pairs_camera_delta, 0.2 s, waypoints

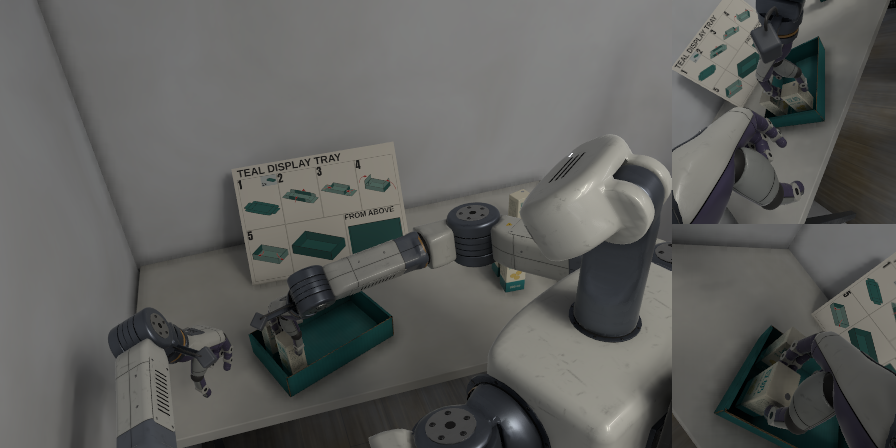R -95 239 1246, 10 82 56, -57 -42 71, 44, tips 14 15 125, 24 74 125, 7 74 125, -10 43 56, -22 42 51. L -214 274 1092, 11 82 56, -43 55 -72, 30, tips 15 -15 125, 15 -78 125, 6 -44 74, -10 -40 66, -22 -39 60. Base. Camera 987, -11 -82 -56

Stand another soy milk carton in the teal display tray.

R: position x=-2 y=-13 z=-9 rotation rx=-0.1 ry=+0.1 rz=-0.2 grip=+7 thumb thumb_x=+0 thumb_y=-4 thumb_z=+0 index index_x=+0 index_y=+5 index_z=+0 middle middle_x=+0 middle_y=+5 middle_z=+0 ring ring_x=+0 ring_y=+0 ring_z=+0 little little_x=+0 little_y=+0 little_z=+0 | L: position x=+0 y=+0 z=+0 grip=+1 thumb thumb_x=+0 thumb_y=+0 thumb_z=+0 index index_x=+0 index_y=+0 index_z=+0 middle middle_x=+0 middle_y=+0 middle_z=+0 ring ring_x=+0 ring_y=+0 ring_z=+0 little little_x=+0 little_y=+0 little_z=+0
